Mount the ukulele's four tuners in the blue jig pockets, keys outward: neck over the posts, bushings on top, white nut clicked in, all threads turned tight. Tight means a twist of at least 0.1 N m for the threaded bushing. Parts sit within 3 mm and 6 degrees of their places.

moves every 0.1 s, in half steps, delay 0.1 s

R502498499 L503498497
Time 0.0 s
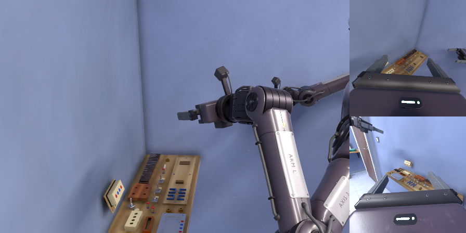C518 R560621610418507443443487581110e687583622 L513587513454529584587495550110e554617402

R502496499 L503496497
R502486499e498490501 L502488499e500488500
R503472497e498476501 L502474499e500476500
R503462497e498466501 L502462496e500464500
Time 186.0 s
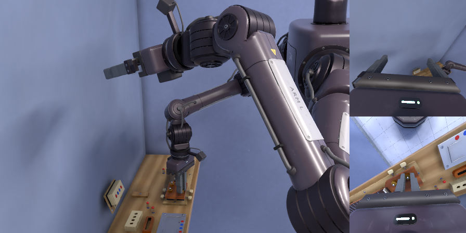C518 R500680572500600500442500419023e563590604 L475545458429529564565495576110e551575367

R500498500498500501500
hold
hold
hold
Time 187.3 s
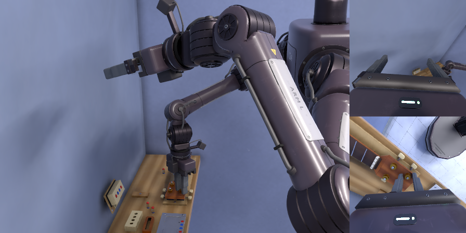C518 R499680572500600500576500435025e560584606 L475545458429529564565495576110e551575367

R503498500500382500500e484478503
R501498502500382500500
R501498502500382500500
R503500500500382500500
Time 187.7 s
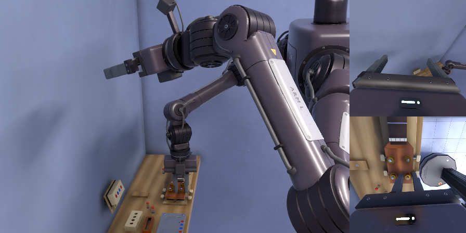C518 R499680572500600500598500518025e558580607 L475545458429529564565495576110e551575367

R502498499500382503500
R502498499498380501500
R503498500500380500500
R503500500501382502500
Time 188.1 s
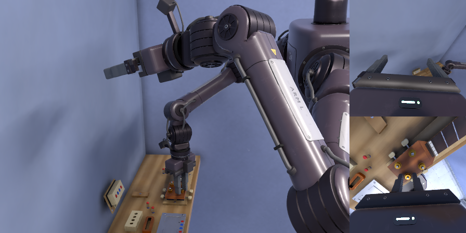C518 R499680572500600500547500588025e556577607 L475545458429529564565495576110e551575367

R503500500500382500500e486482499
R503498500500382500500
R502498499500382500500
R502498499500382500500
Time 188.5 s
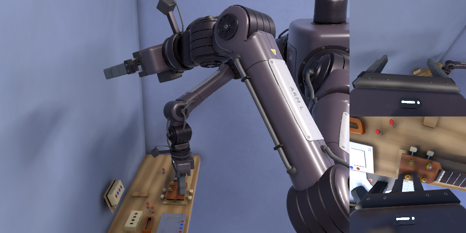C518 R499680572500600500461500592025e554573607 L475545458429529564565495576110e551575367

R501498502500380500500
R503498500498390501482e485478497
R502498499498432501500
R503498500500474500500
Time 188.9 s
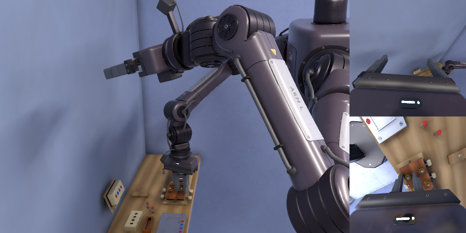C518 R499680572500600500409500542025e551569607 L475545458429529564565495576110e551575367

R503500500500496500500
hold
hold
R503500500500508500500
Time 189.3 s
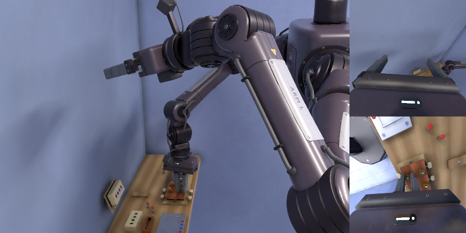C518 R499680572500600500408500540014e551569607 L475545458429529564565495576110e551575367

R503500500500550500500
R503500500500594500500
R503500500500614500500
R503500500500618500500
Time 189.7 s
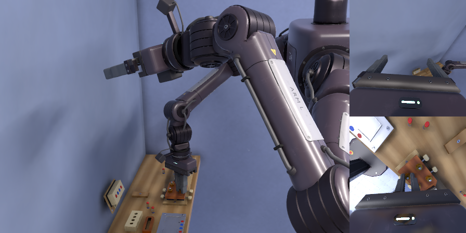C518 R499680572500600500446500584014e553572607 L475545458429529564565495576110e551575367

R503500500500618500500
R503500500500618500500
R503500500500618500500
R504500499500618500500
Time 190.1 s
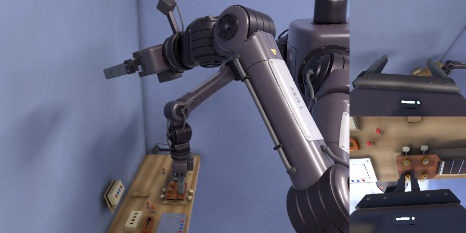C518 R499680572500600500531500595014e556576607 L475545458429529564565495576110e551575367

R504500499500618500500e502512496
R504500499499618498500
R503500497499618498500
R503500497500618500500
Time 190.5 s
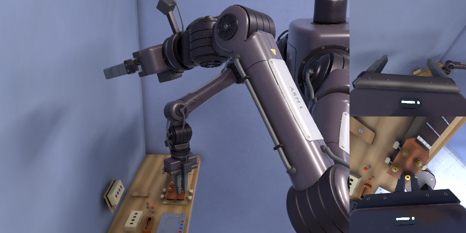C518 R499680572500600500594500535014e558579607 L475545458429529564565495576110e551575367

R502500499500618500500
R502500499500618500500
R502500499500618500500
R502500499498618501500
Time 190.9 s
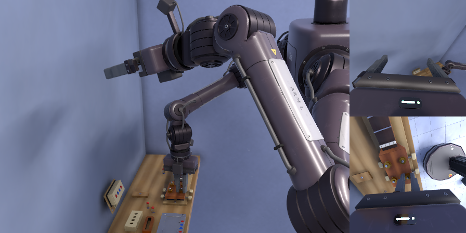C518 R499680572500600500586500449014e560583606 L475545458429529564565495576110e551575367

R502500499498618501500e503512495
R502500499499618498500
R502500499499618498500
R502500499500618500500
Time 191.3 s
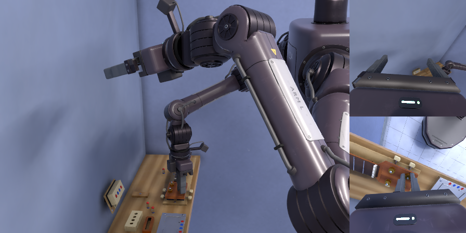C518 R499680572500600500514500401014e561586605 L475545458429529564565495576110e551575368

R502500499498618501500
R502500499498610501511
R502500499500570500500
R502498499500528500500
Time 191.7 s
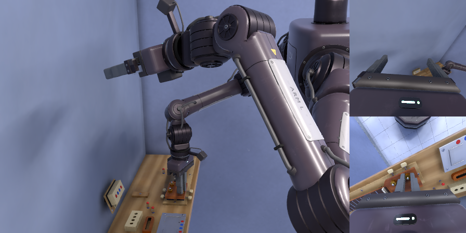C518 R499680572500600500444500417014e563590604 L475545458429529564565495576110e551575368

hold
hold
hold
hold
hold
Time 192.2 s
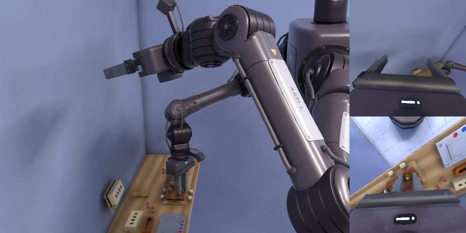C518 R499680572500600500441500419025e563590604 L475545458429529564565495576110e551575368

R503500500500452500500
R501500502500402500500e487482506
R501498502501382502500
R503498500501382502500
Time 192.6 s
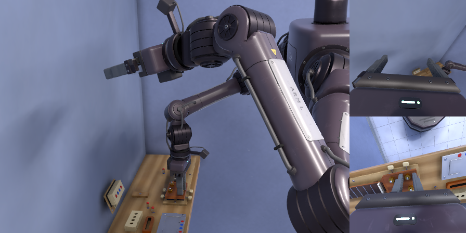C518 R499680572500600500496500400025e562587605 L475545458429529564565495576110e551575367

R503498500500382500500
R503498500500380500500
R500498500500380500500
R502500499500382500500
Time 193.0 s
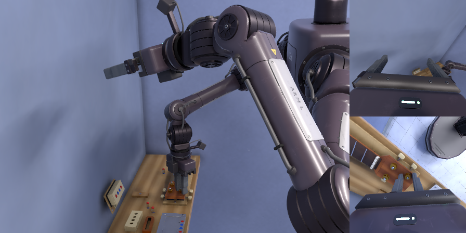C518 R499680572500600500576500435025e560584606 L475545458429529564565495576110e551575367

R503500500500382500500e486482501
R503498500500382500500
R503498500500382500500
R503498500500382500500
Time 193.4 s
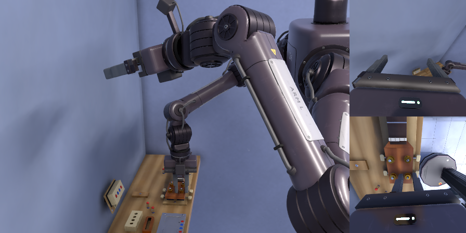C518 R499680572500600500598500518025e558580606 L475545458429529564565495576110e551575367

R503498500498382501500
R501498502500380503500
R503498500501380502500e484480500
R502498499500382500500
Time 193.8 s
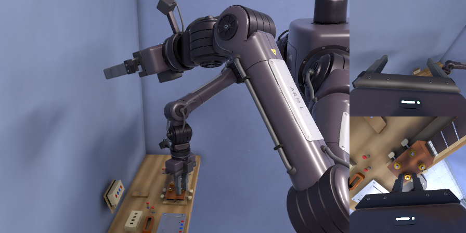C518 R500680572500600500547500588025e556576607 L475545458429529564565495576110e551575367

R500498500500382500500
R503500500500382500500
R503500500500382500500
R502498499498382501500
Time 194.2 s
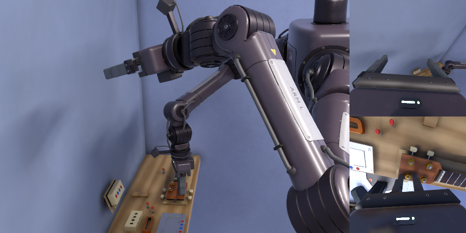C518 R499680572500600500461500592025e554573607 L475545458429529564565495576110e551575367

R503498500498382501500e485480497
R501498502500390500475
R500498500501430502500
hold
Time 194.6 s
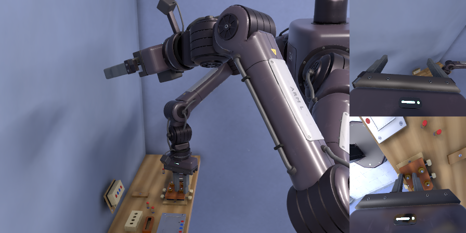C518 R499680572500600500409500541020e551569607 L475545458429529564565495576110e551575367

R503498500500496500500
R503498500
hold
R503498500500510500500
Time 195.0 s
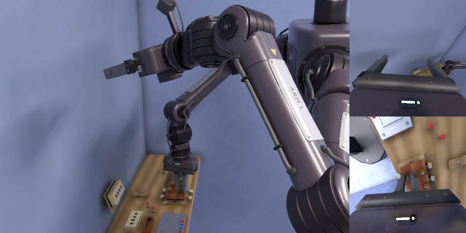C518 R499680572500600500408500539014e551569607 L475545458429529564565495576110e551575367

R503498500500550500500
R503498500500594500500
R503498500500614500500
R503498500500618500500
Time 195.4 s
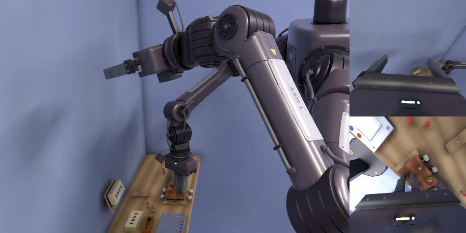C518 R499680572500600500446500584014e553572607 L475545458429529564565495576110e551575367

R503498500500618500500
R503498500500620500500
R504498499500620500500e503512497
R504498499500618500500
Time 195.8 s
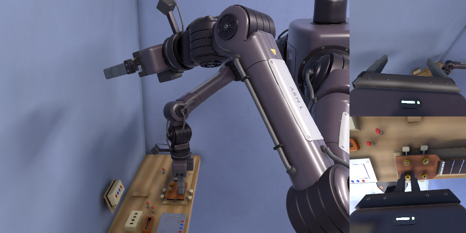C518 R499680572500600500532500595014e555576607 L475545458429529564565495576110e551575367

R504498499500618500500
R503498497500618500500
R503498497500618500500
R502498499500618500500
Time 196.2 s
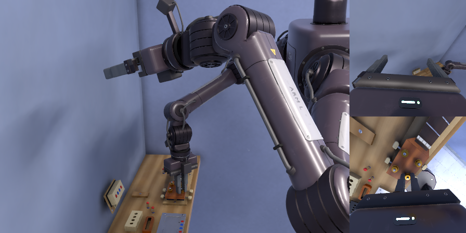C518 R499680572500600500594500534014e558580607 L475545458429529564565495576110e551575367

R502498499497618500500
R502498499498620501500
R502498499500620500500e503512495
R502498499500618500500
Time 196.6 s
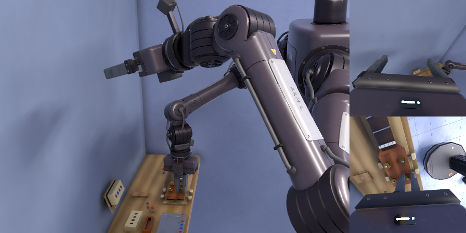C518 R499680572500600500585500448014e560583606 L475545458429529564565495576110e551575367

R502498499500618500500
R502498499500618500500
R503498500500618500500
R503498500498620501500
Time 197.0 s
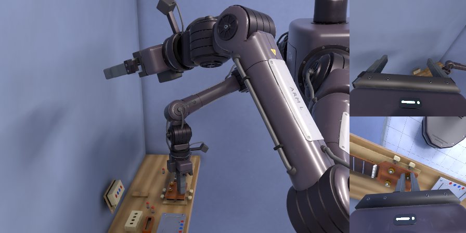C518 R499680572500600500514500401014e562587605 L475545458429529564565495576110e551575368

R504498499498620501500
R502500499499612498500e501512494
R502500499499570498500
hold
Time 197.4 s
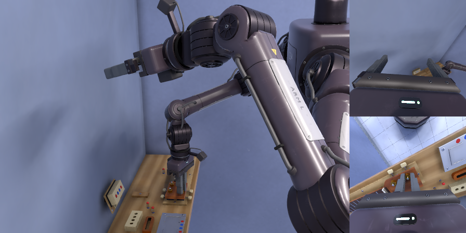C518 R499680572500600500443500418014e563589604 L475545458429529564565495576110e551575367

hold
hold
R503500500500524500500
R503500500500544500500
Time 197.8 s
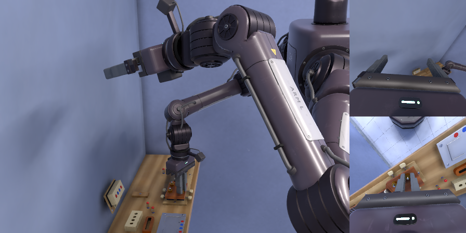C518 R499680572500600500436500423014e563590604 L475545458429529564565495576110e551575367

R502498499500534500500
hold
hold
R501498502500500503512
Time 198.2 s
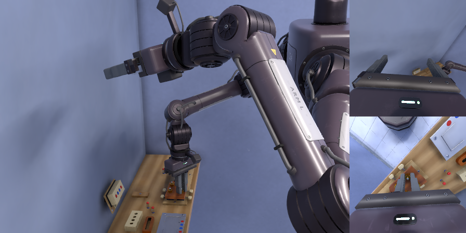C518 R500680572501600500426500433014e563591603 L475545458429529564565495576110e551575367

hold
R501498502500500500500
hold
R502500499
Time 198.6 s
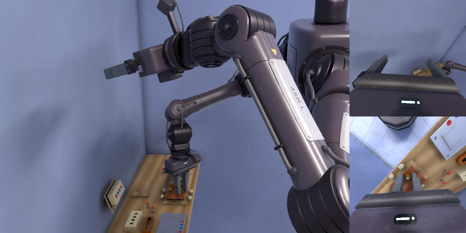C518 R499680572500600500426500433026e563590604 L475545458429529564565495576110e551575367

hold
R503498500500494500500
R503486500500462500500
R503474500500428500500
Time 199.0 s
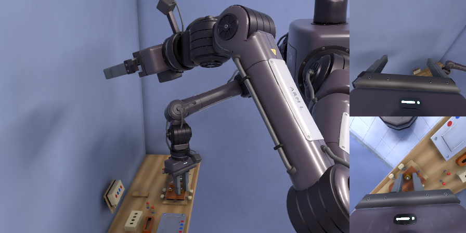C518 R499679572500600500434500425026e563590604 L475545458429529564565495576110e551575367

R503468500500408500500e486462514
R503466500500402500500e483456517
R501464502500400500500e483456514
R503464500502398499500e482460509
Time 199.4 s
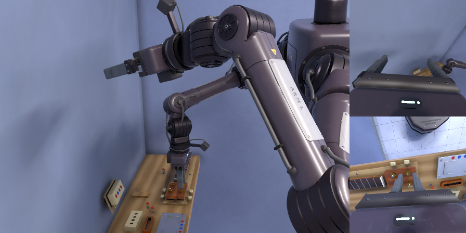C518 R500672572500600500501500400026e561581607 L475545458429529564565495576110e551575367

R504460499502396493500e468448505
R508460501507392487500e448434496
R511458504515392483500e433418485
R515458506522392482500e429412473
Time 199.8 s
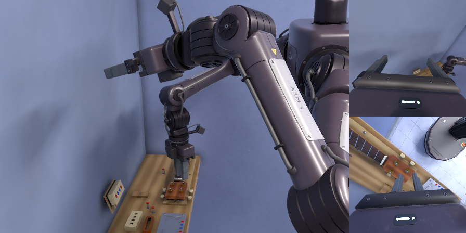C518 R501664572506600508573501432026e551567607 L475545458429529564565495576110e551575367

R516458510530394483500e442434470
R517458512537394488500e458464470
R514462511537396495500e476472483
R509466508538398503500
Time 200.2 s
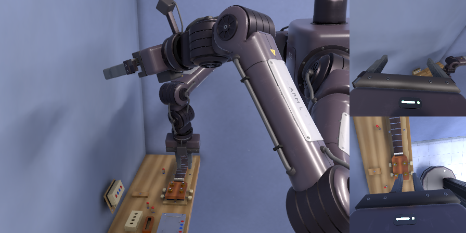C518 R503655574497593536600501506026e543556603 L475545458429529564565495576110e551575367

R505470503533400509500
R502476499524404511500
R500484497516420510500
R500492497508438507500e569490547
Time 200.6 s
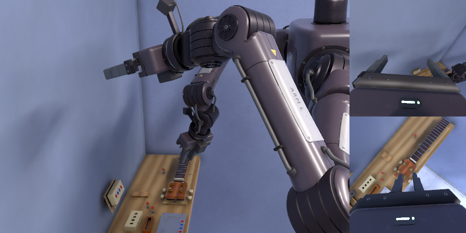C518 R504650574462584539572500569026e549553608 L475545458429529564565495576110e551575368

R500494497504446505500e586486549
R500494497502462506500
R500496497501482504500
hold
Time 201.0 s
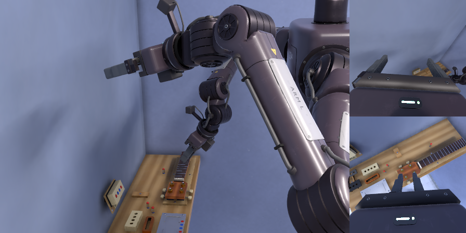C518 R503649574450582529550500586026e563551615 L475545458429529564565495576110e551575368

hold
hold
hold
hold
